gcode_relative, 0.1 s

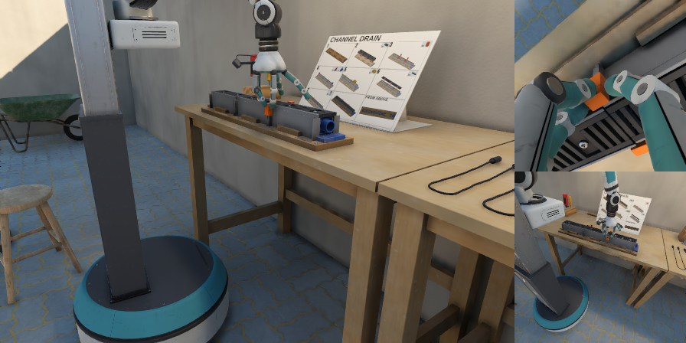R 385 -300 946, 2 -1 -100, 99 12 2, 153, tips 0 -19 147, 20 -7 150, 69 95 129, -68 95 130, -19 -6 150. Base. Camera -107 -1252 1100, 40 85 -34, 90 -43 -1

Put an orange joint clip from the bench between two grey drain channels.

G91 G1 X0.1 Y0.0 Z2.0 A0.0 B0.0 C0.0 S152.1
